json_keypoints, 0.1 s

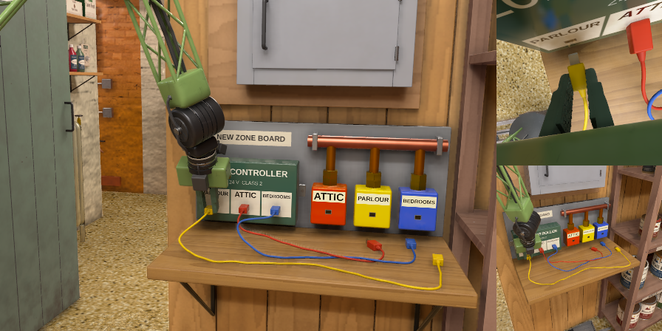R 719 253 56, 16 39 -91, 93 -37 0, 19. Base. Camera 595 -895 365, 18 97 -17, 98 -18 1
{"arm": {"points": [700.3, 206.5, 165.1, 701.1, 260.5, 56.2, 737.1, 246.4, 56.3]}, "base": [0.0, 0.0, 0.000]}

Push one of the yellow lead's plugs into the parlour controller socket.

{"arm": {"points": [701.2, 209.0, 165.0, 710.7, 259.5, 56.2, 729.3, 252.2, 56.2]}, "base": [0.0, 0.0, 0.001]}
